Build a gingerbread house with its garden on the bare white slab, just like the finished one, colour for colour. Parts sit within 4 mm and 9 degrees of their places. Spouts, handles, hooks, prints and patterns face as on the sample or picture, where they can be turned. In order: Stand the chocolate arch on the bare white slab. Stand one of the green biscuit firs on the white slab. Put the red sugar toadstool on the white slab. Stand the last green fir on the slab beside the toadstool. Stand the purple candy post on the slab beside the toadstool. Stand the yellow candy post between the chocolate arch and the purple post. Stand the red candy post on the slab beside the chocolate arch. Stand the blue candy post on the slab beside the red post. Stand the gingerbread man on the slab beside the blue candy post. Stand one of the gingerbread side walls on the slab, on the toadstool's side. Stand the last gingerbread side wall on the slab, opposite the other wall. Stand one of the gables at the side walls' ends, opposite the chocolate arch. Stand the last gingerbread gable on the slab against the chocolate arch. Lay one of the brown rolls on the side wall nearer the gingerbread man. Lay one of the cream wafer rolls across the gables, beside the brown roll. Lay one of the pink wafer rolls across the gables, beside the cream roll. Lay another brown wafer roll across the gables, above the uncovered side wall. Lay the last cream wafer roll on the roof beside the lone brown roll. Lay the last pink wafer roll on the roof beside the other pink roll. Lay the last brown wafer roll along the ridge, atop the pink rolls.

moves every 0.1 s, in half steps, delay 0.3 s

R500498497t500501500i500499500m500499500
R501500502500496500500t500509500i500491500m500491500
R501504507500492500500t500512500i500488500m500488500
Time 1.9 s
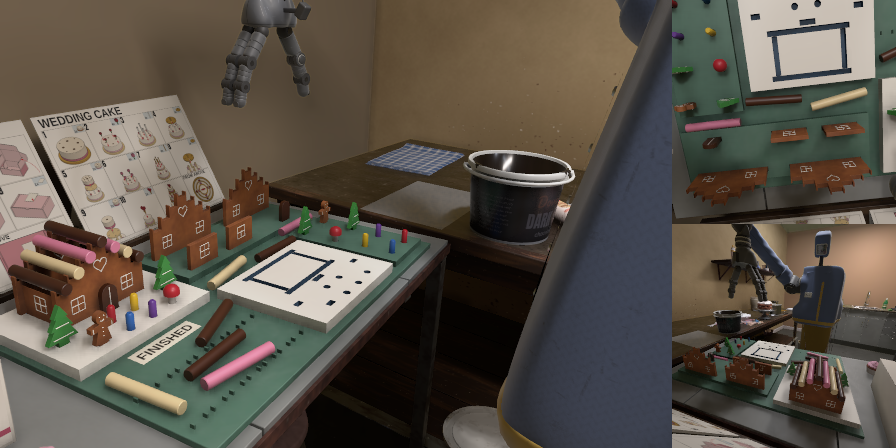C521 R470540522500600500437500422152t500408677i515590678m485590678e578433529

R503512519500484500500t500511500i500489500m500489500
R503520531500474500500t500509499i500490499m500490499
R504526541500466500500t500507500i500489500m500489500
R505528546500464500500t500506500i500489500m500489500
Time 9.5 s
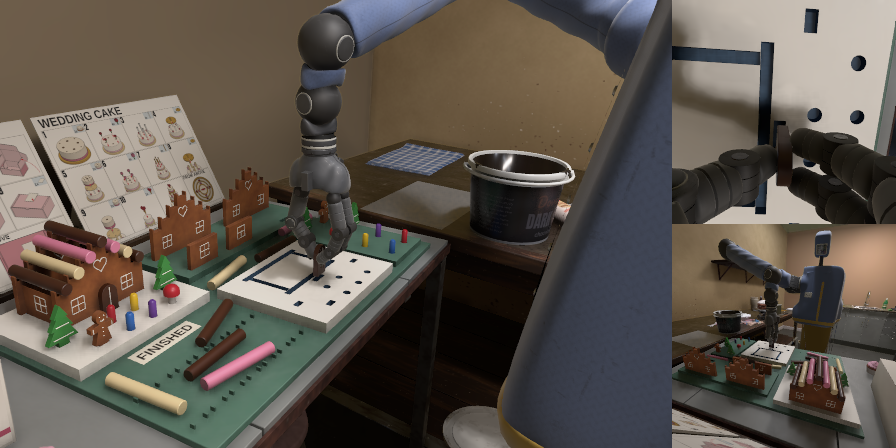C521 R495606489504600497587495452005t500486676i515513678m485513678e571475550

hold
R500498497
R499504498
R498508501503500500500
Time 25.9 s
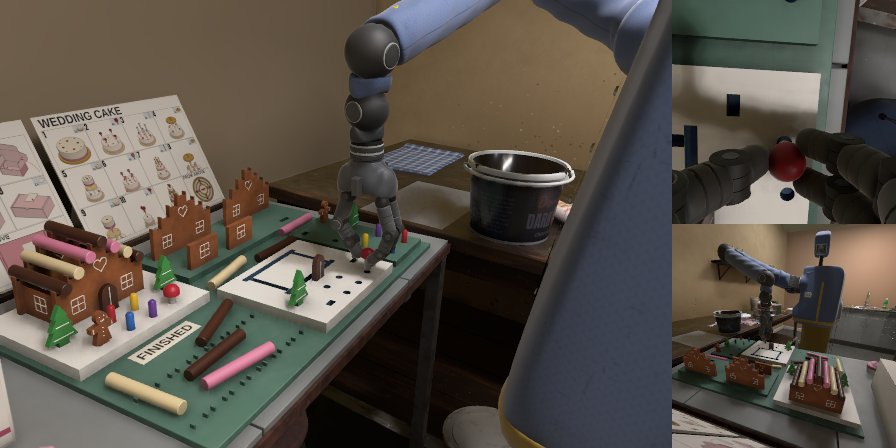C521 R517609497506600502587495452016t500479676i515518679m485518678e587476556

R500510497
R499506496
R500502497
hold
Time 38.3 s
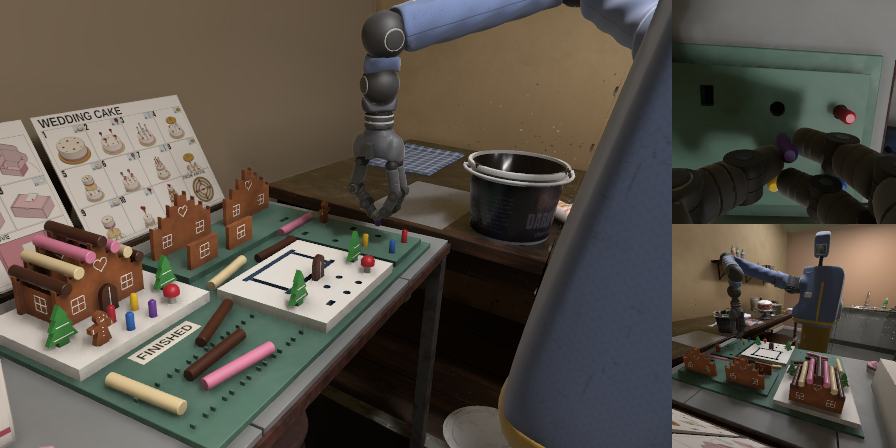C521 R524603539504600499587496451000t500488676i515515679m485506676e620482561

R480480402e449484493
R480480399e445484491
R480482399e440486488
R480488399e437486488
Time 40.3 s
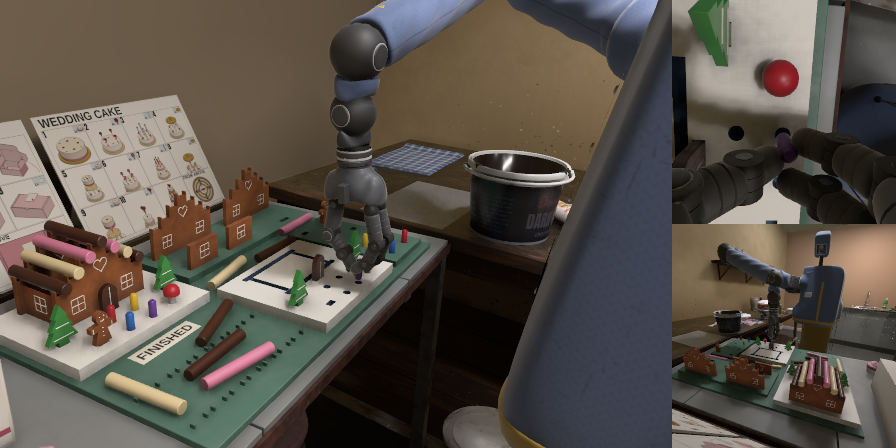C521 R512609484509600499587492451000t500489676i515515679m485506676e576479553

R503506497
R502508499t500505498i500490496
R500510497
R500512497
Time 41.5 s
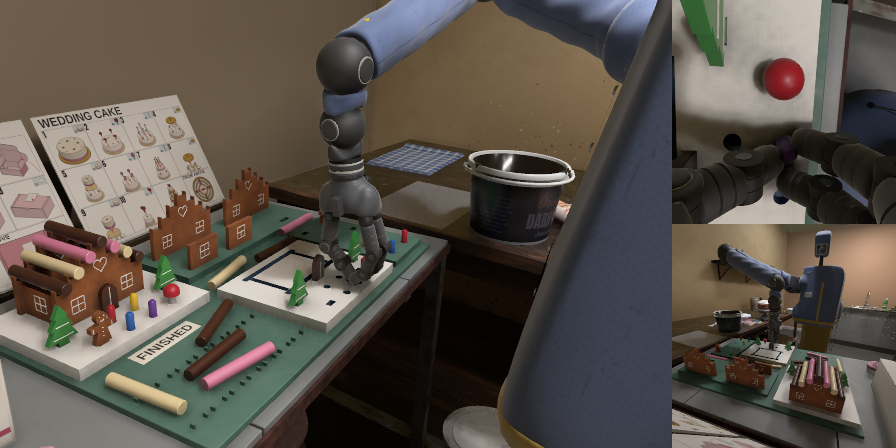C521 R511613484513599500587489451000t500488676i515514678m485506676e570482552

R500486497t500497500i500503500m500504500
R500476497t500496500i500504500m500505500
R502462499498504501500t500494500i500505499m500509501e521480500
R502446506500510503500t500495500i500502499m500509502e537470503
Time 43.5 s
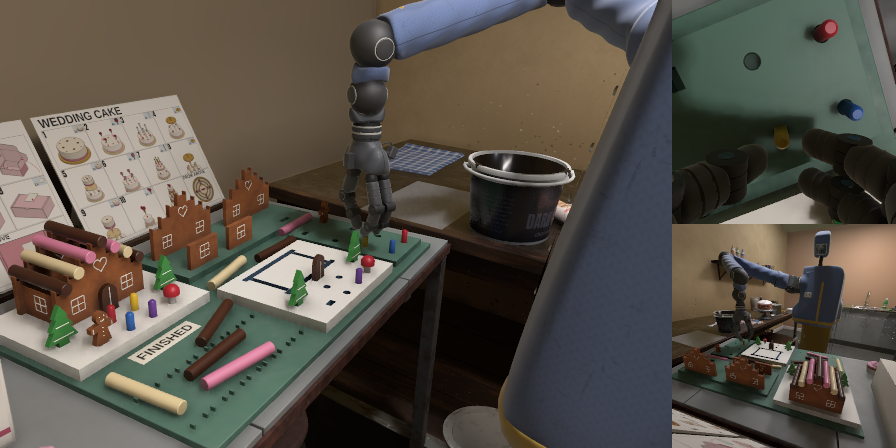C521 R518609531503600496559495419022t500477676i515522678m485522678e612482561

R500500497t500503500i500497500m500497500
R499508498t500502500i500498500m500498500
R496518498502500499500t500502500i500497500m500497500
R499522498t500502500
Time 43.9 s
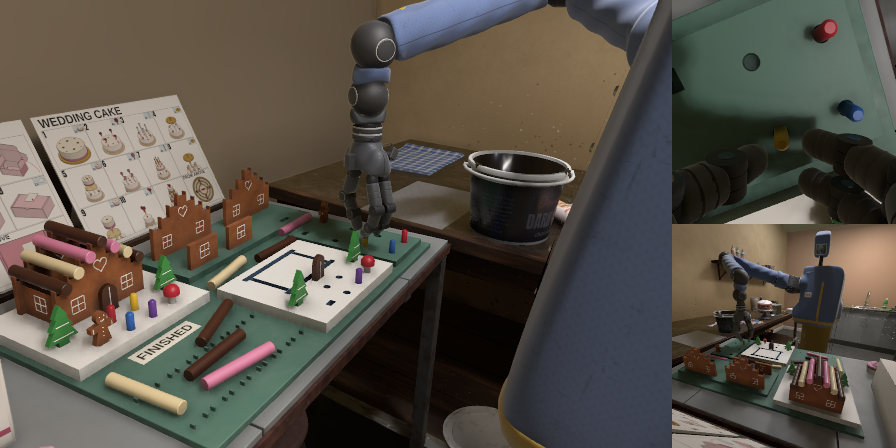C521 R518609531502600496559496419022t500477676i515522678m485522678e612482561

R500520497t500503500i500497500m500497500
R500514497t500504500i500495500m500496500
R500504497t500504500m500495500
Rt500504500i500495500m500495500
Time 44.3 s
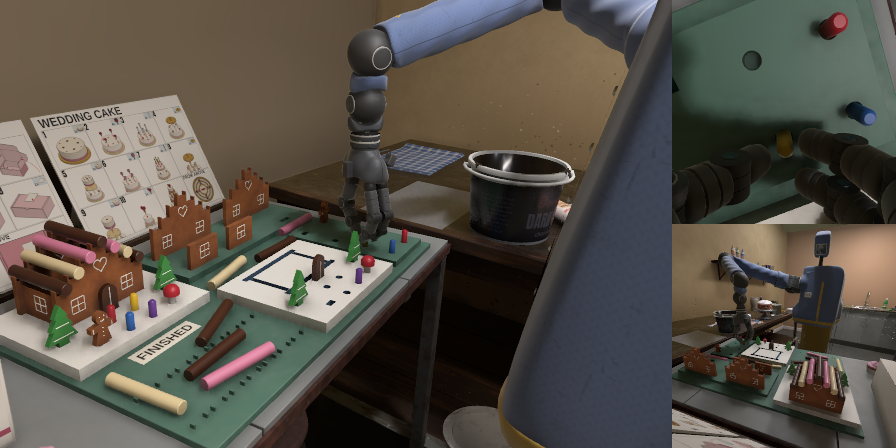C521 R517614531503600497559496419016t500480676i515519678m485518678e610485562

Rt500504500i500495500m500495500
R500498497t500504500i500495500m500495500
Rt500499500i500500499m500495500
R500496497i500501499m500495500
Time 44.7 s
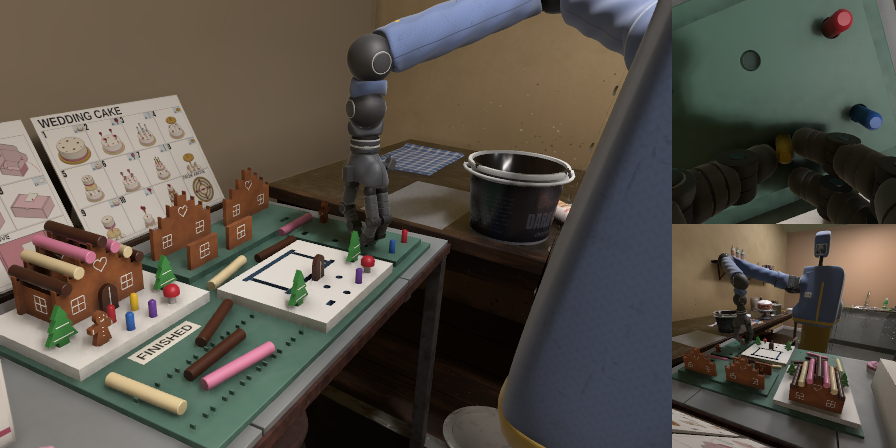C521 R517615531503600497559496419007t500484676i515514678m485514678e610486562

R500492497t500503499i500497499m500499500
R500484497t500507498i500494499m500499499
R500470497t500509497i500492498m500497498e509488498
R500458497500502500500i500492497m500497498e509480495
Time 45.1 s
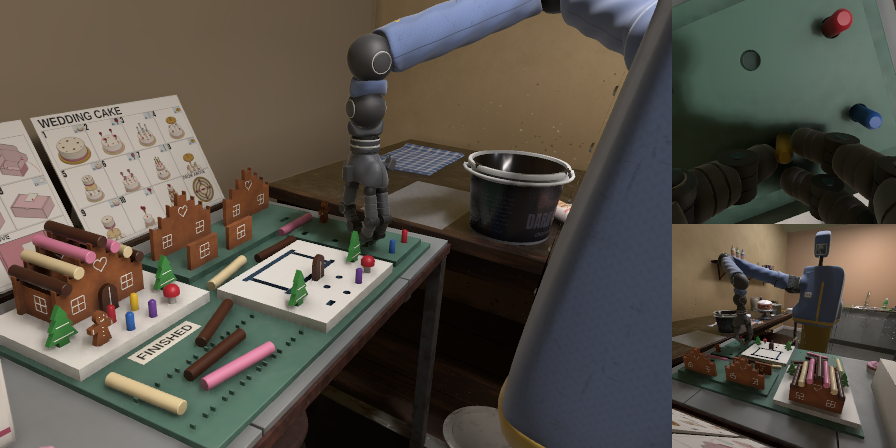C521 R517614531503600497559496419004t500484677i515514678m485508678e610485562

R499442493499510498500i500491497e510474494
R497428487499518498500i500490496e509470492
R488418468499524498500e495466488
R482420445499526496500
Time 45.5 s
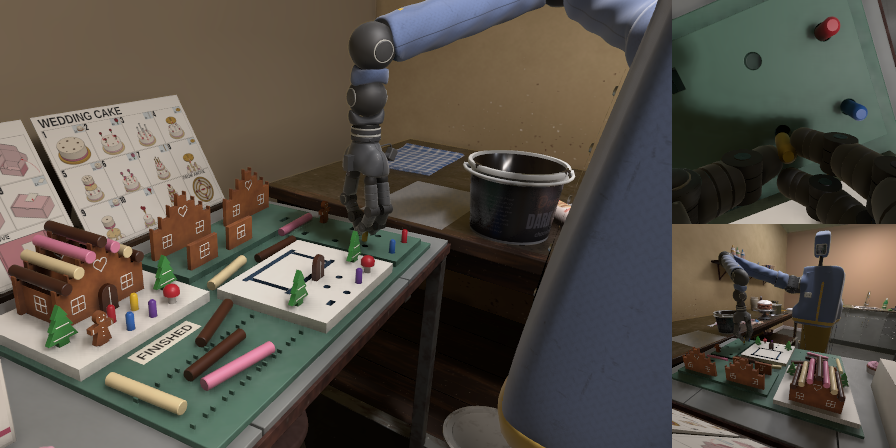C521 R517608531503600497558496418000t500488676i515513679m485506676e611482561

R475444421499528496500
R468470409497528497500
R466494401496528495500e434494490
R467510402496528495500e428500490
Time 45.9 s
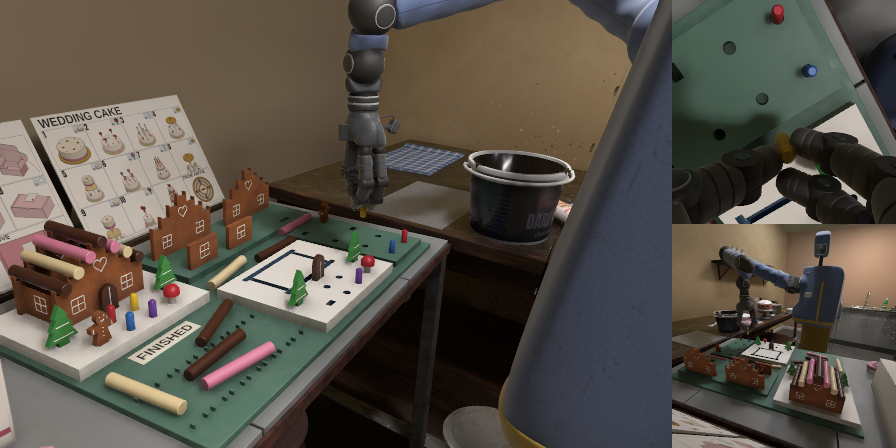C521 R513590520503600496539495408000t500488676i515513678m485505676e608473558

R469530408496528498500e431518493
R473546418496526498500
R481562440496524498500
R489570462497522500500
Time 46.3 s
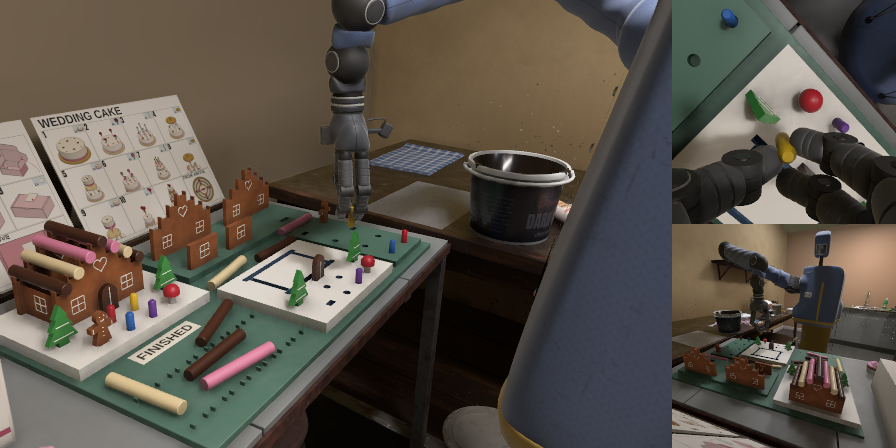C521 R507591502505600493521492402000t500488676i515513678m485505676e595472556

R496556483498516501500
R499534493e493524504
R500514497
R500502497500500500500
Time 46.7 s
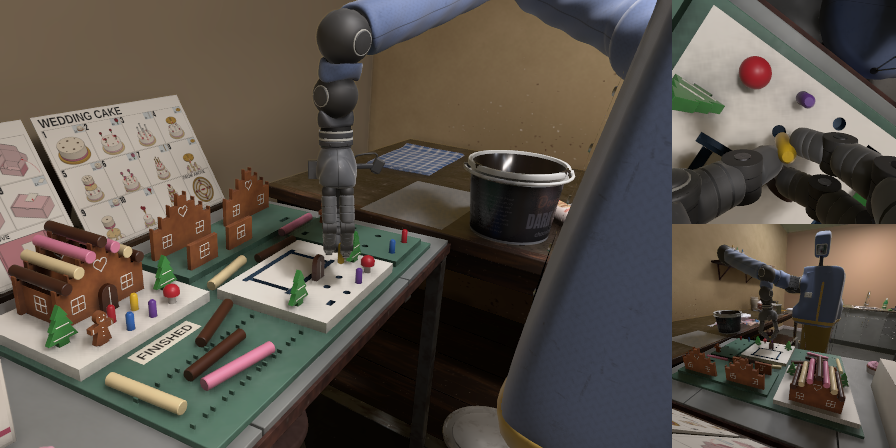C521 R503605491505599491503491400000t500488676i515513678m485505676e583480555

hold
hold
R500504500498500501500
R500508503496500501500
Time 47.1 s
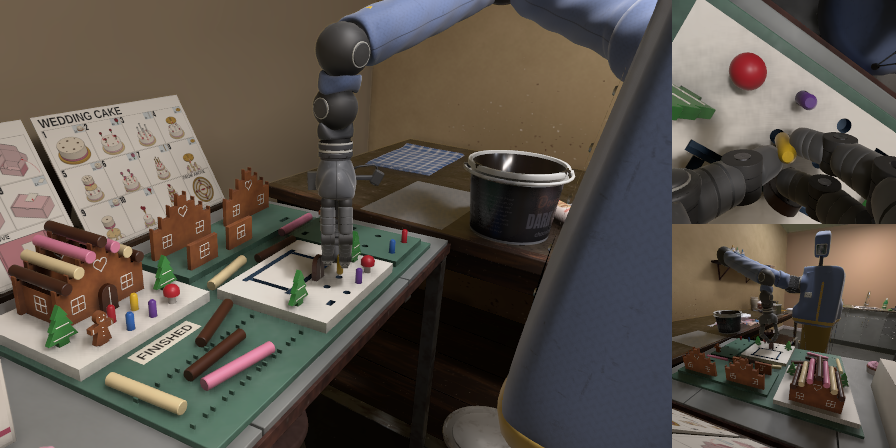C521 R503608490504599490502490400000t500488676i515513678m485505676e581483556

R500508503
R499508498
R499510496
R500512497
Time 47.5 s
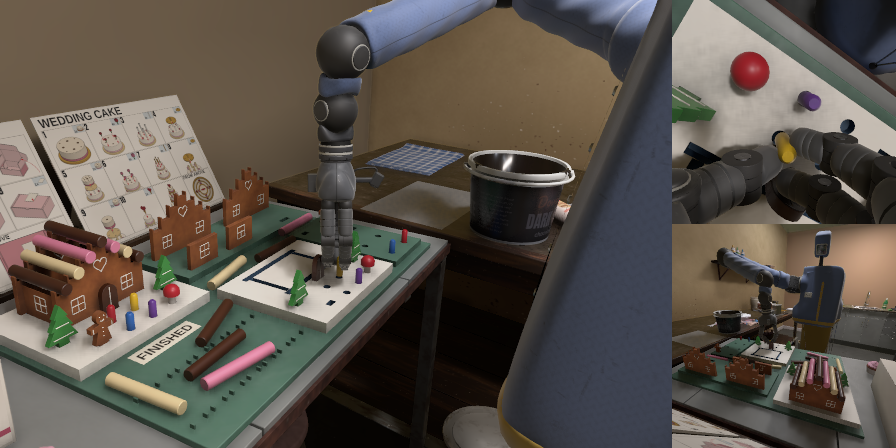C521 R503610491504599488502488401000t500488676i515513678m485505676e582484557

R500510497
R500506497
hold
hold
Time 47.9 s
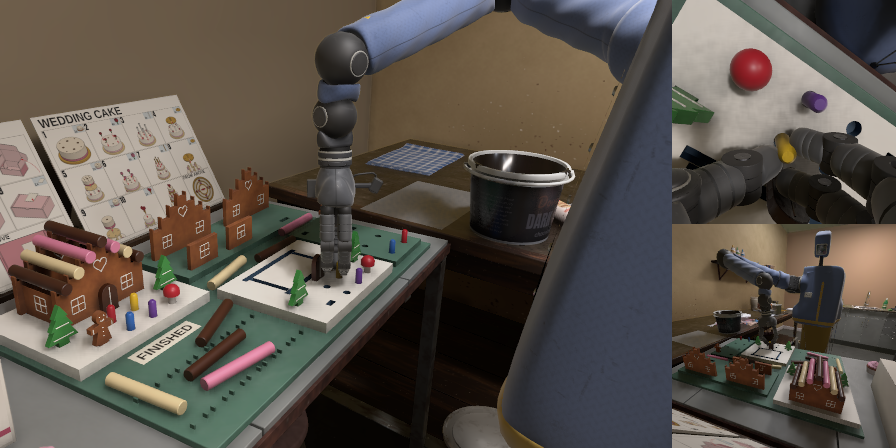C521 R502613491504599488502488401000t500488676i515513678m485505676e582486557

Rt500504499i500492497
R500496497t500501500i500497499
Rt500499500i500501500m500501500
R500494497t500498500i500502500m500503500
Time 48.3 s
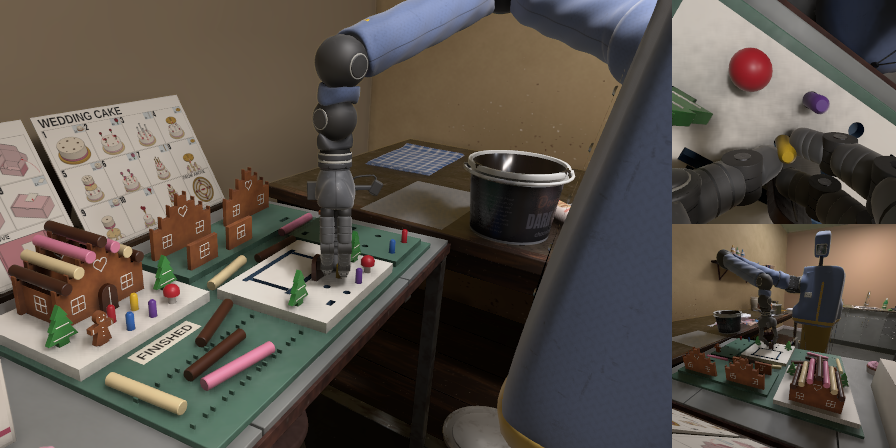C521 R502613491504599488502488401000t500488676i515513678m485505676e582487557

R500486497t500497499i500503500m500504500
R500478497t500496499i500504499m500505500
R502464499500492500500t500494500i500505499m500509501
R504452502501482502500t500496501i500503500m500509502e515468496
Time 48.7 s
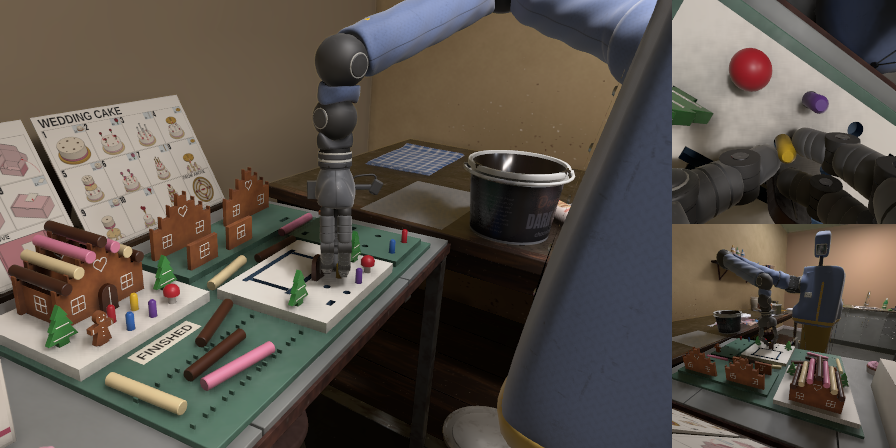C521 R502613491504599488502488401003t500485676i515515679m485507676e582487557

R513436512503472503500e530456495
R524430525501466502500m500504501e546456498
R535440541501464502500e562468505
R545462556501464502500e574482510
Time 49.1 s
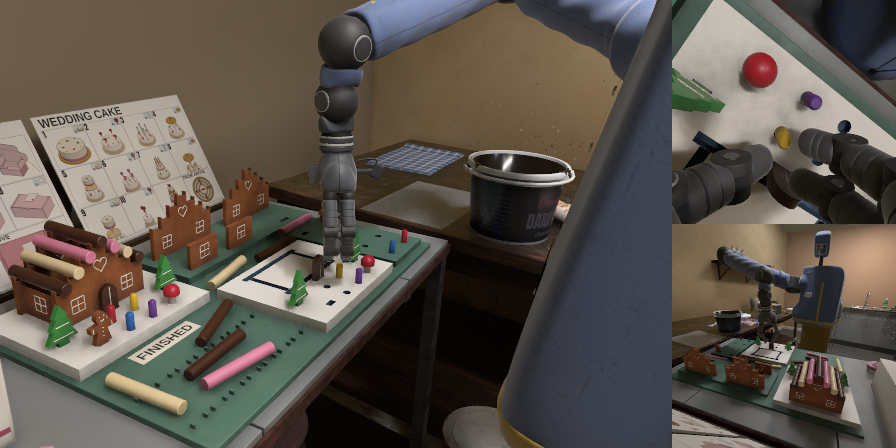C521 R503604492504599489511489401015t500480676i515519678m485516677e584482556

R552486564501464502500m500501500e576496512
R553504565504464502500e571508513
R553514565504464502500e567514511
R553518565504464502500e570518511
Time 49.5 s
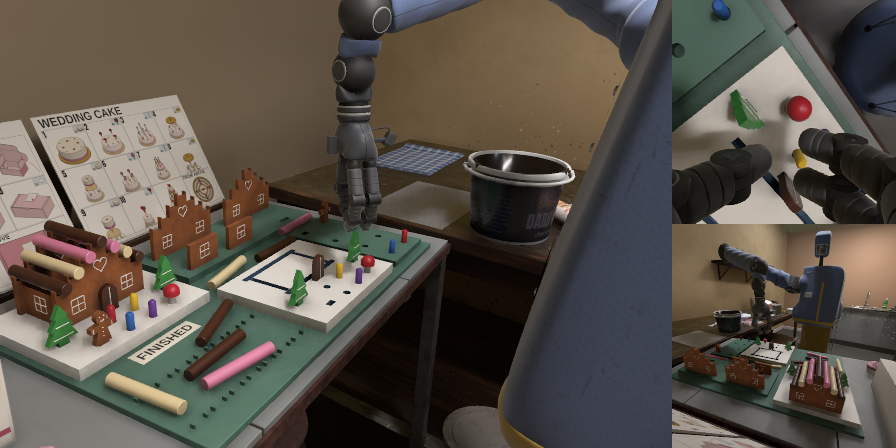C521 R513594505504600491541490409016t500480677i515520678m485518678e601474557

R553518565503464503500e570522509
R554516564503464503500t500497500i500502500m500503500e570520506
R554518564504464502500
R552522561504464502500
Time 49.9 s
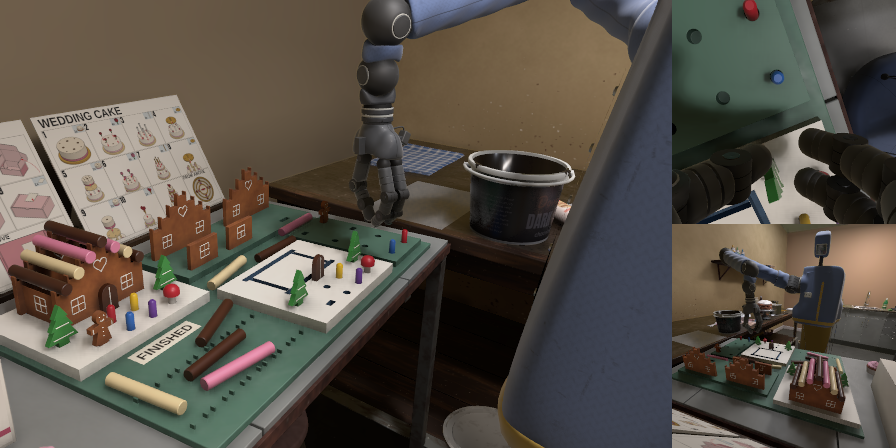C521 R523597518505600494562492422017t500480677i515519678m485519678e613476559

R547526555504466502500
R540528547504470502500
R523528527503482500500e525516502
R509524508500492500500
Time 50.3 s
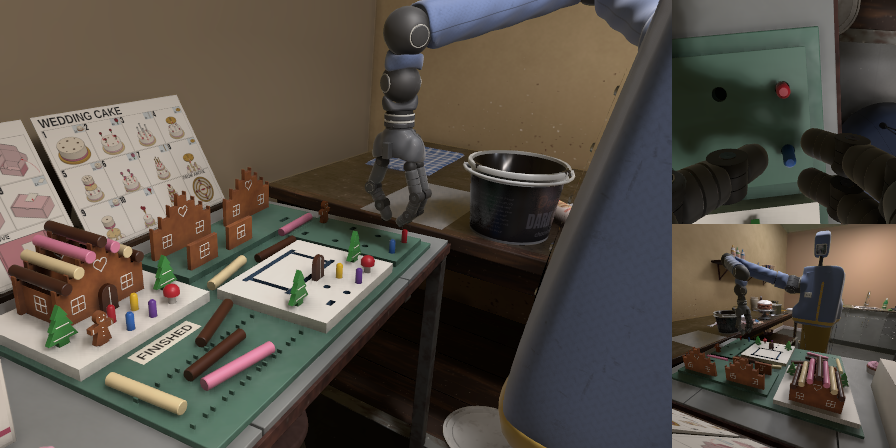C521 R536603534504600496583495444022t500477677i515521678m485521678e632483561

R499510498
R500502497503500500500
hold
hold
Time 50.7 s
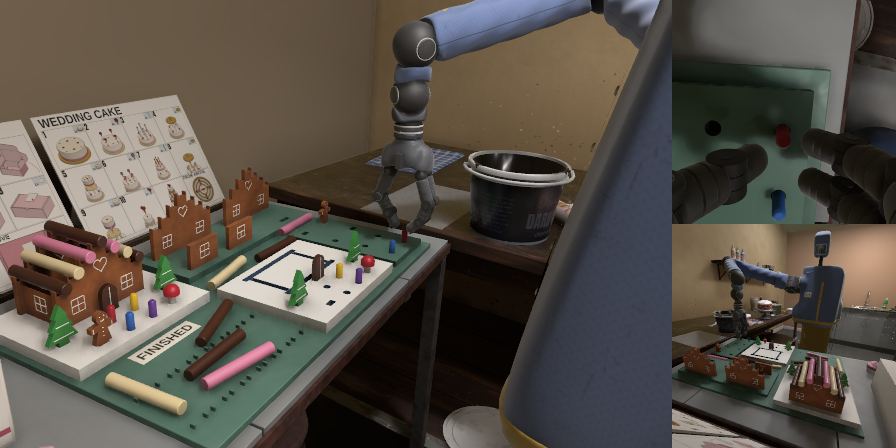C521 R540609538504600497588495452022t500477677i515521678m485521678e635485561

R500506497t500503500i500497500m500497500
R500518497500502497500t500503499i500497499m500498500
R500522497t500503500m500497500
R499520496500500500500t500503499i500497499
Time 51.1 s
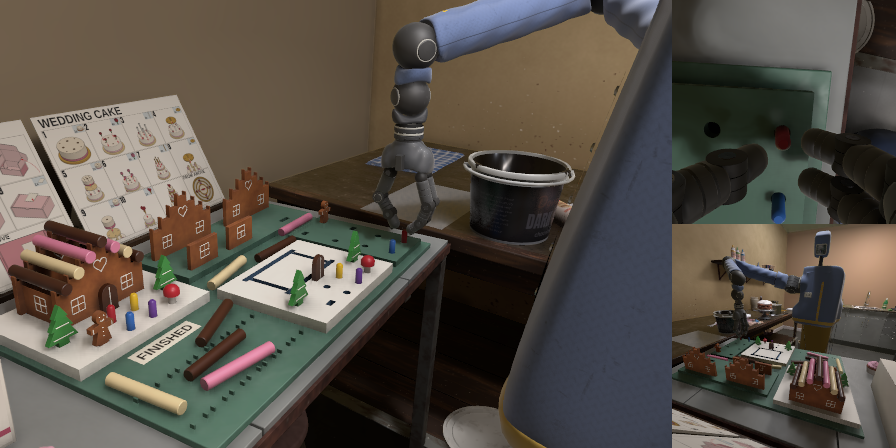C521 R540609538503600498587496452022t500477677i515521678m485521678e635485561

R500512497t500503500i500497500m500497500
R500504497t500504500i500496500m500496500
Rt500504500i500496500m500496500
Rt500504500i500496500m500496500
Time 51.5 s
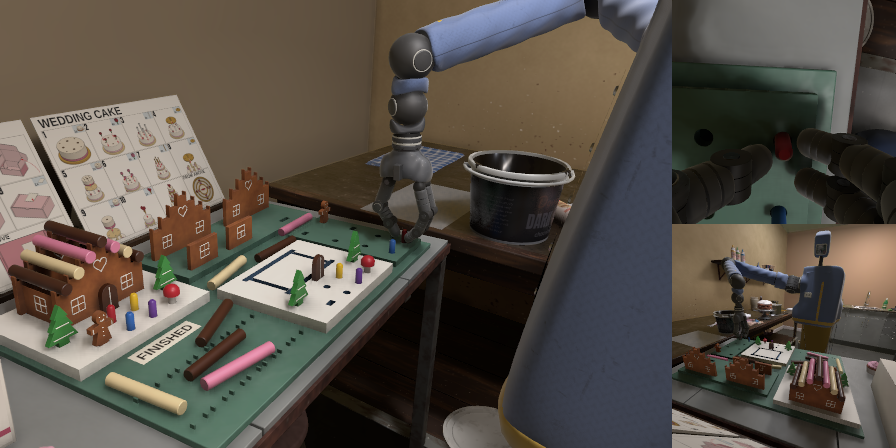C521 R540614538505600498587495451014t500481676i515517678m485518678e633488562

Rt500504500i500496500m500496500
Rt500499500i500501500m500496500
Ri500501500m500495500
R500490497m500495500
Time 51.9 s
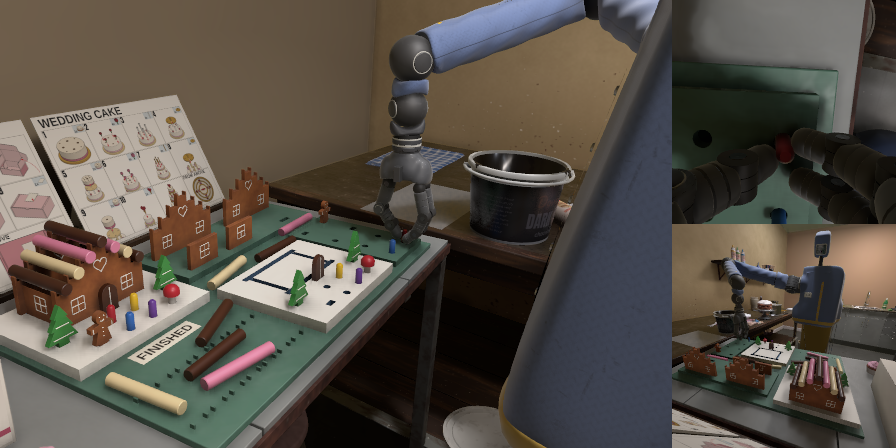C521 R540615538504600498587495451006t500485676i515514678m485514678e632488562

R500482497m500495500
R500472497t500503499i500498499m500500499
R500462497t500503500i500497500m500498500
R495446491502494499500t500504500i500495500e503476495
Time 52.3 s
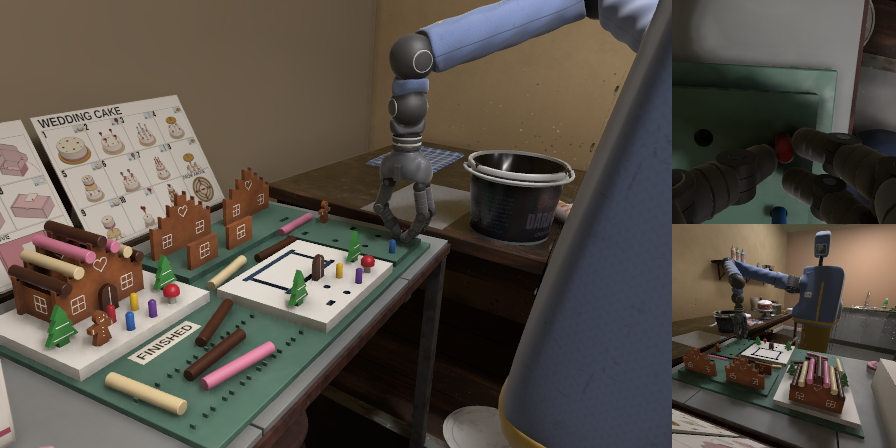C521 R540614538504600498587495451006t500484676i515515678m485509678e633488562

R488432479502490499500t500503501e489462491
R471432456500488497500t500504500i500495500e467456492
R458444436500486497500t500504500i500496500e441460492
R448468423500484497500t500502499i500498499m500498499e420466492
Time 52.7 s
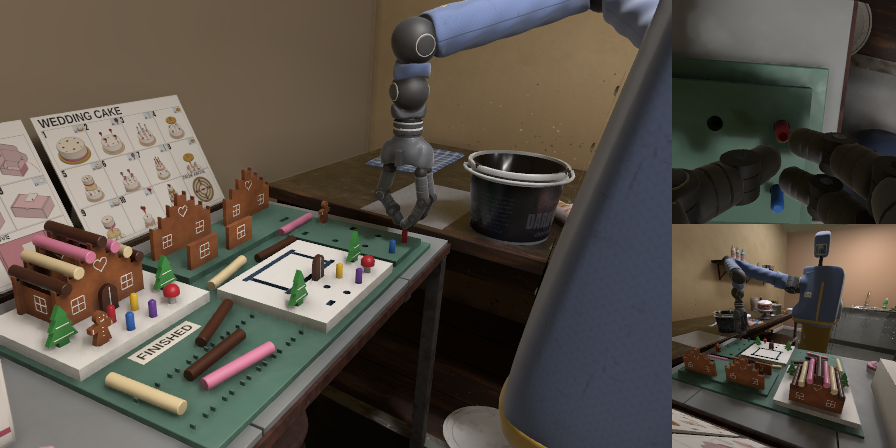C521 R539604537504600499589495454000t500487676i515512678m485507678e634484561

R443484417500484497500t500504498i500497498m500496498e406472491
R443494414499486496500t500507497i500495498m500494498e400480490
R443498414499486498500m500495498e403486488
R444502416499484498500t500503499i500498500m500497499e403490485
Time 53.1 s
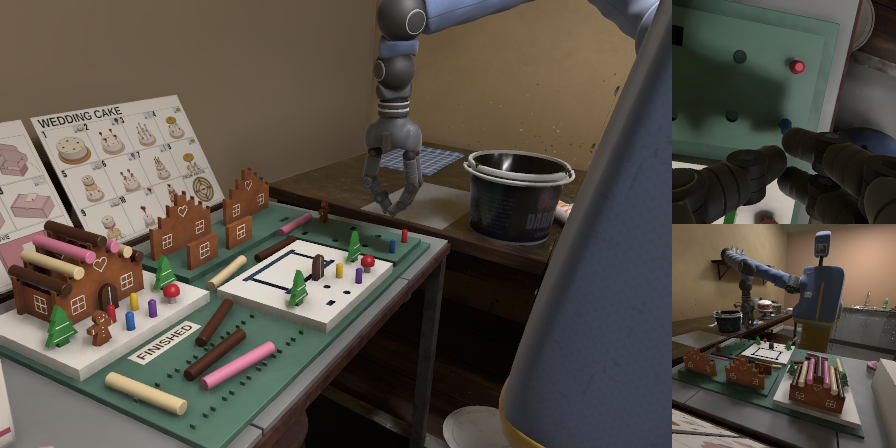C521 R527595521507600500593494465000t500491676i515507677m485506677e616472558

R444500416499484498500t500499500i500501500m500499500e401490479
R443502412499486498500i500501500e400492475
R443504412499486498500e400498472
R444512416499486498500t500501500e400504469
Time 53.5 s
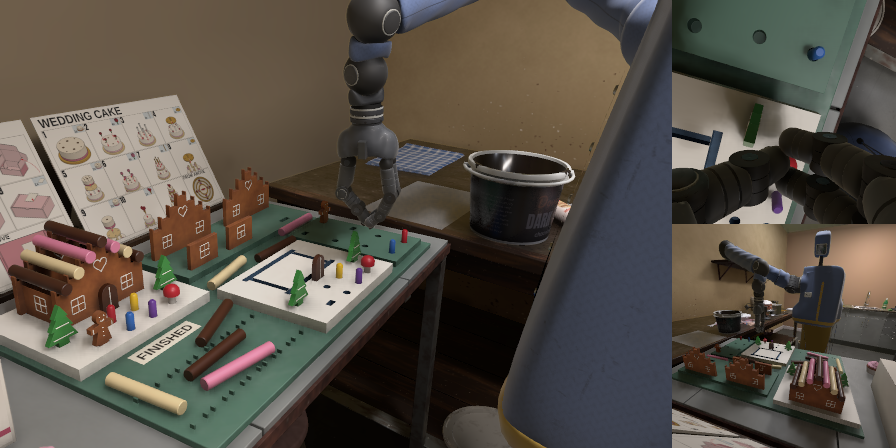C521 R516595505509600501596492475000t500492675i515506677m485505677e598469555

R447524422499484498500e402512468
R458540436500486500500
R472550455500488500500
R486544478
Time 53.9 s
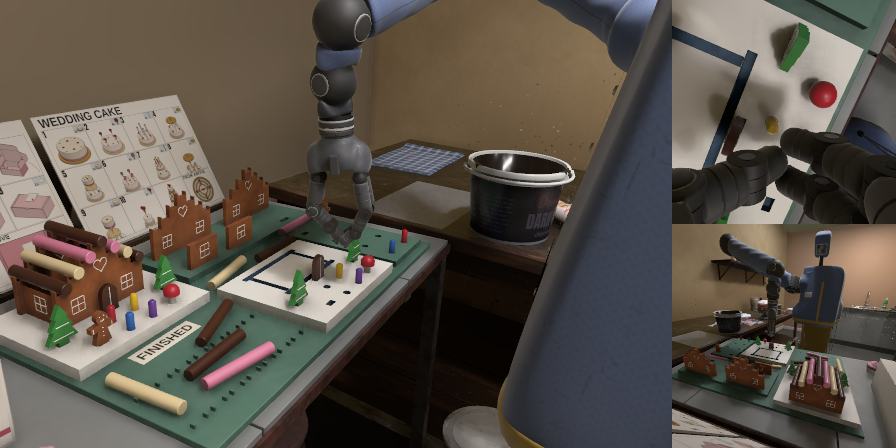C521 R504597486510599502598490485000t500491676i515507677m485505678e574467548

R498528491
R502512499
hold
R500498497500498500500
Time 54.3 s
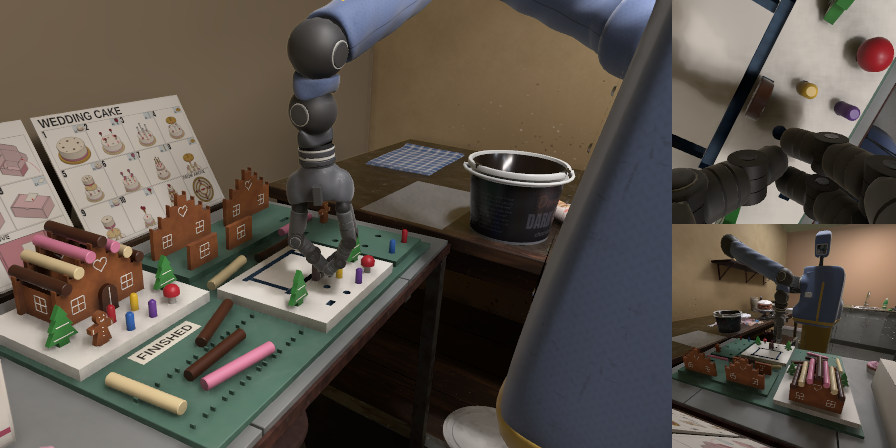C521 R498608479511599502599489492000t500491676i515507677m485505678e558474544

hold
R500498497500500500500
R500496497
R502484499500502500500
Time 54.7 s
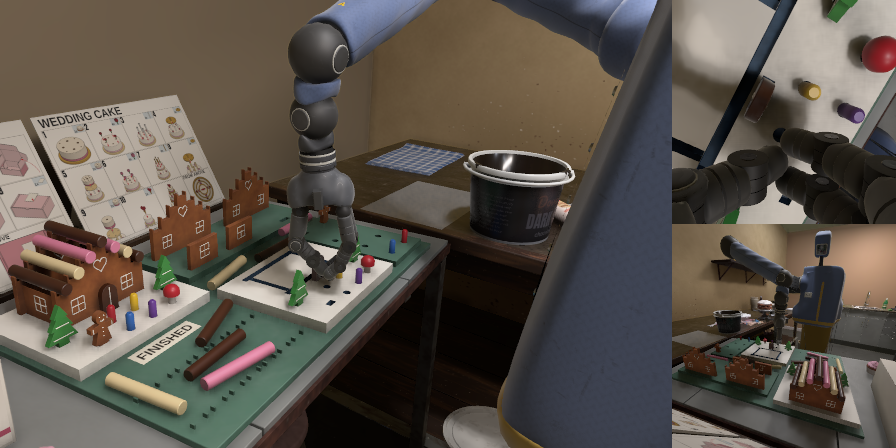C521 R498608479511599502599489493000t500491676i515507677m485505678e558474544

R505468503500506500500
R516448518501510502500e546470511
R530438538500512503500e576462519
R543450560500514503500
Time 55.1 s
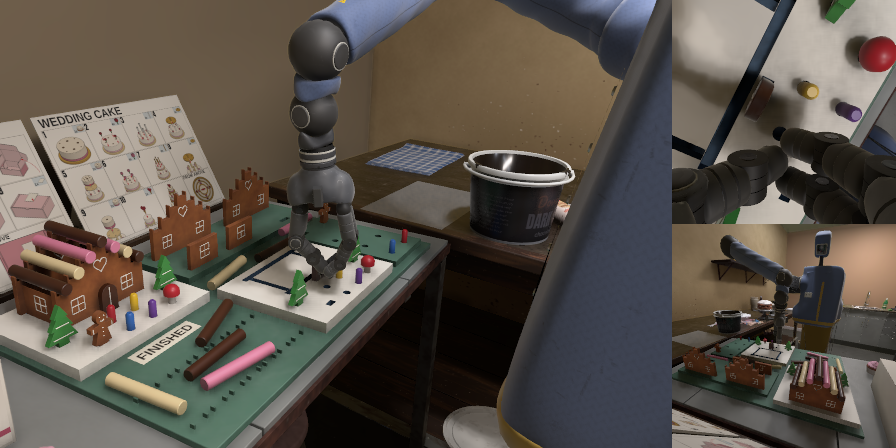C521 R498606479511599502599489492000t500491676i515507677m485505678e558474544

R555474577500516503500
R558492584498516501500
R558502584500516500500e608522537
R557506583501516502500e603520528
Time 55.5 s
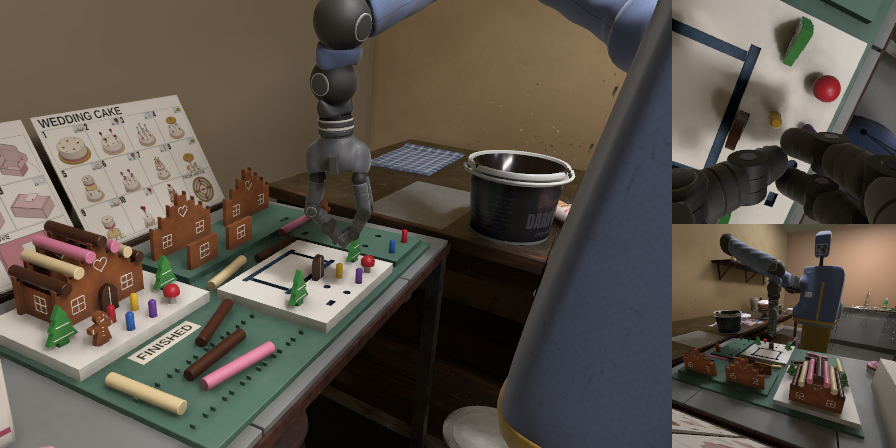C521 R506596489509600501598492482000t500491676i515507677m485505678e574467548

R559506581501516502500m500500499e609522526
R559506581501514502500t500499500i500502501m500502500e607526522
R560508583501516502500t500497500i500504501m500505500e606530517
R560512583501516502500t500487501i500513501m500515501e607534514
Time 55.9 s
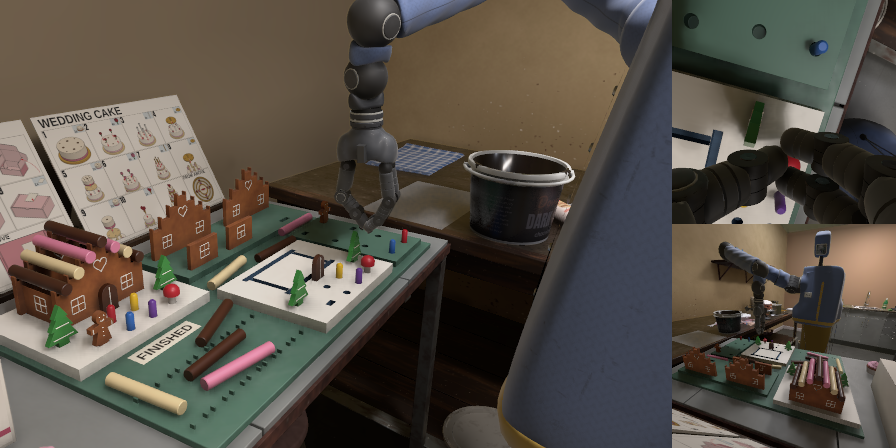C521 R519597509507600499595493470000t500491676i515507677m485505678e598471556

R559516581503516503500t500487501i500513501m500515501e600540510
R550528571503514503500i500511500e578536505
R538536554501512502500t500495500e556536505
R520536530501508502500
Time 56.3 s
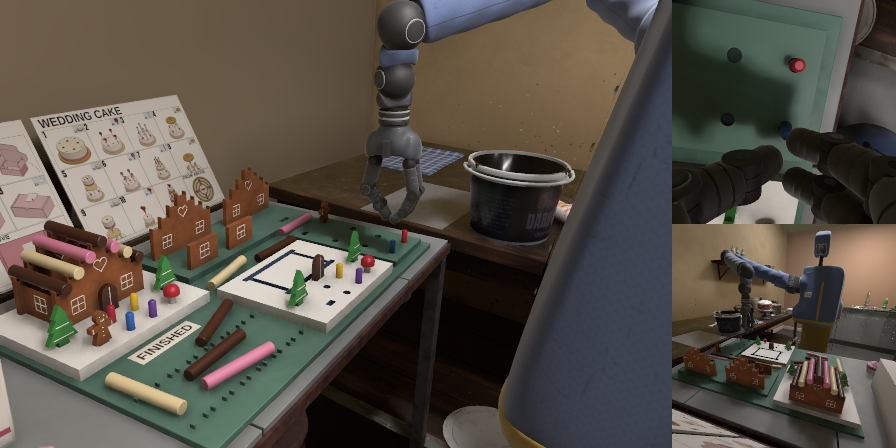C521 R533600527505600498591495459006t500484676i515514678m485513678e622477560

R506528508
R502512499502502499500
hold
hold
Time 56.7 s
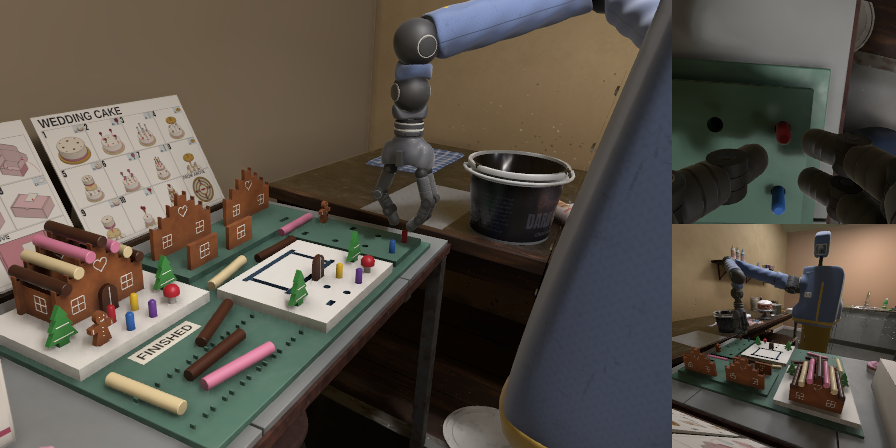C521 R539608538503600497588496452022t500477677i515522678m485521679e635484561

R500508497503500500500t500503500i500497500m500497499
R499520496t500503499i500498500
R499524496502500499500t500503500i500497500
R500520497t500502499m500498499
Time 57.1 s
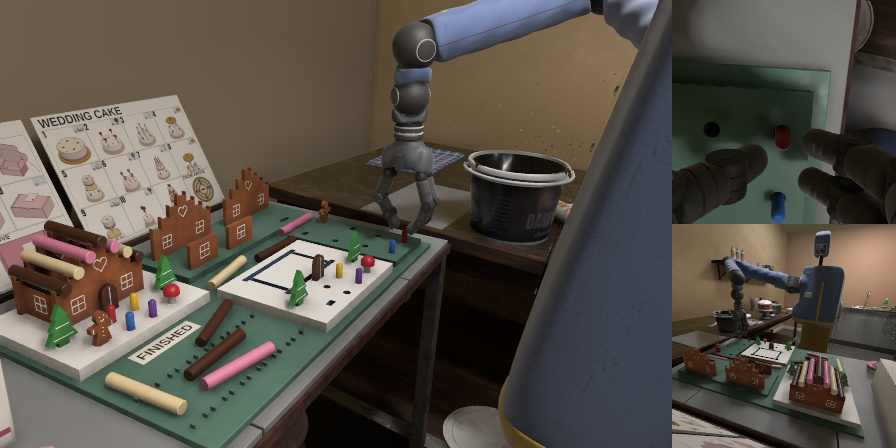C521 R540609538504600498587496452022t500477677i515522678m485521679e635485561

R500514497t500502500i500497500m500497500
R500504497t500504500i500495500m500496500
hold
R500498497t500504500i500495500m500496500
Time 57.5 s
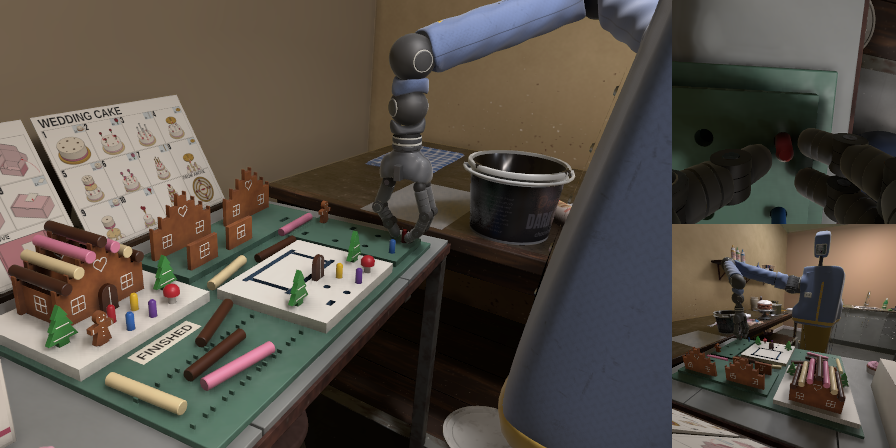C521 R540614538505600499587495452016t500480676i515519678m485519677e633487562

Rt500504500i500495500m500496500
Rt500504500i500495500m500496500
Rt500499500i500501500m500496500
Rm500496500
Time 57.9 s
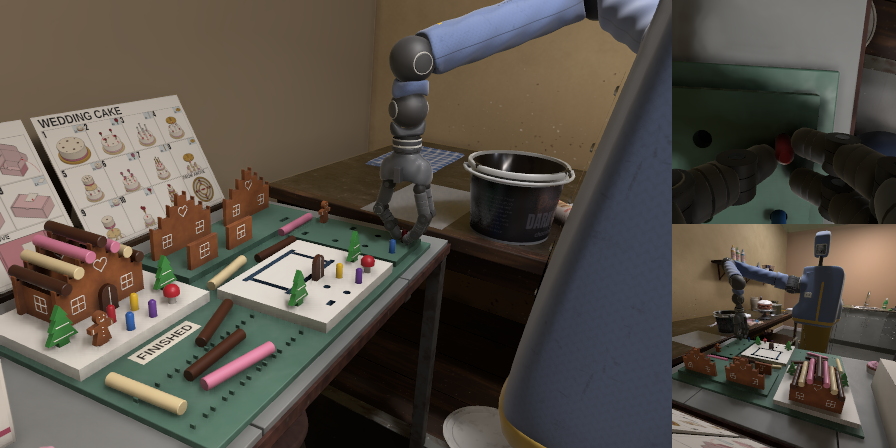C521 R540615538504600499587496452007t500485676i515514678m485514678e632488562

Ri500501499m500496500
R500496497t500501500i500498499m500501500
R500494497t500504499i500496499m500499499
R500490497t500507497i500494498m500498498
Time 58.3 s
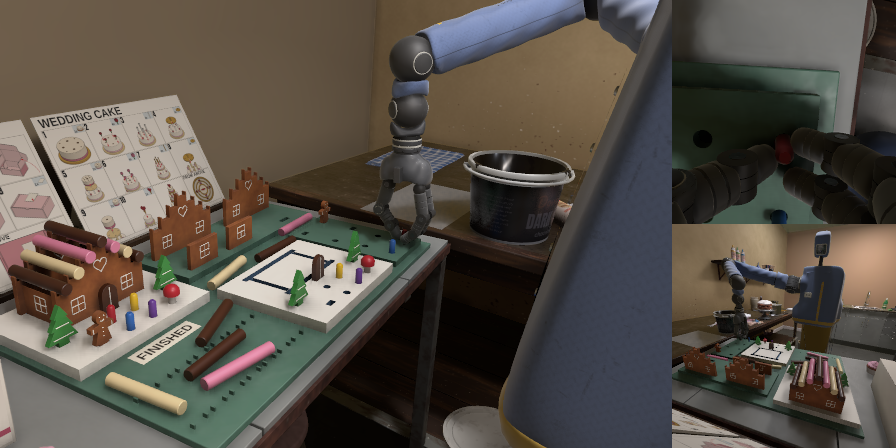C521 R540615538504600499587496452006t500484676i515514678m485510678e632488562

R500482497t500508497i500493498m500496498
R500470497t500506498e507486496
R499460496
R495446488500494500500i500492497
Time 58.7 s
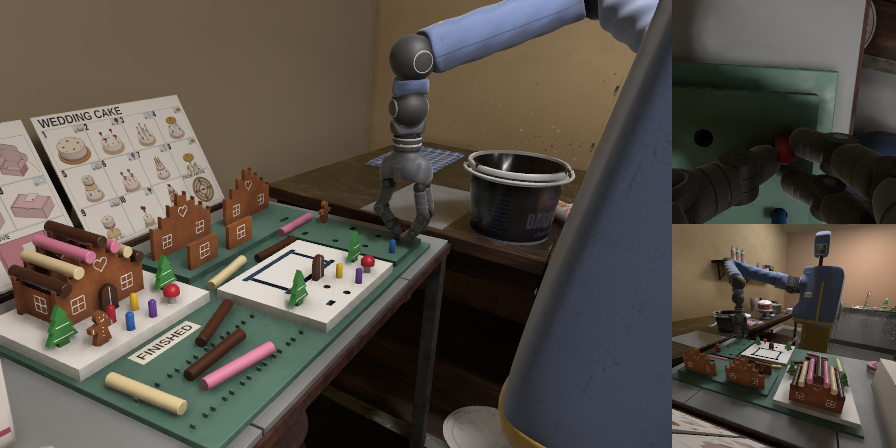C521 R540613538504600499587496452001t500487675i515513678m485508676e633487562

R489434481500490497500
R472434458500488497500m500499500e464460491
R457446437500486497500e440456491
R448466423500484497500e420464492
